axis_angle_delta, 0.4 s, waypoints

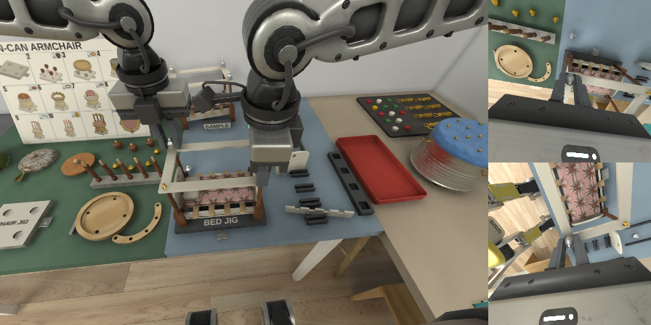R 322 -62 176, 0 0 -100, 99 -10 0, 17. L 424 107 175, 0 0 -100, -3 -100 0, 17. Base. Head -6 49. Camera 118 -9 444, 66 -7 -75, -11 -99 0

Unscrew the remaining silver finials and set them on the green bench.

right position: 0.0 -0.1 -0.1; rotation: 0.00 0.00 1.00 51.8; gripper: 0.0
left position: 0.1 0.0 0.0; rotation: 0.00 0.00 1.00 51.7; gripper: 0.0
base: 0.0 0.0 0.0
